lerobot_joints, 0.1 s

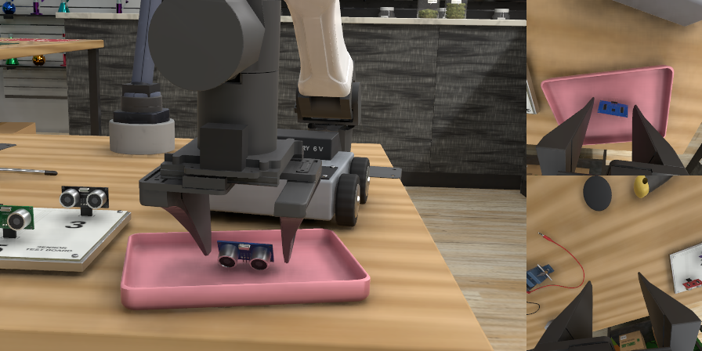R joints 0 22 78 77 88 2, 397 -293 120, 4 3 -100, 3 100 3, 75. L joints 0 49 58 75 89 3, 479 292 22, -3 -2 -100, -4 100 -1, 63. Camera 1002 424 199, -95 -22 -22, -23 97 2
{"right_j1.pos": 0.1, "right_j2.pos": 22.0, "right_j3.pos": 78.3, "right_j4.pos": 77.3, "right_j5.pos": 88.4, "right_j6.pos": 1.9, "right_grip.pos": 100, "left_j1.pos": 0.4, "left_j2.pos": 49.0, "left_j3.pos": 57.8, "left_j4.pos": 75.2, "left_j5.pos": 89.1, "left_j6.pos": 3.0, "left_grip.pos": 85}

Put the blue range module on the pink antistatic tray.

{"right_j1.pos": 0.1, "right_j2.pos": 22.0, "right_j3.pos": 78.3, "right_j4.pos": 77.3, "right_j5.pos": 88.4, "right_j6.pos": 1.9, "right_grip.pos": 100, "left_j1.pos": 0.4, "left_j2.pos": 48.5, "left_j3.pos": 59.4, "left_j4.pos": 74.7, "left_j5.pos": 89.1, "left_j6.pos": 3.0, "left_grip.pos": 85}
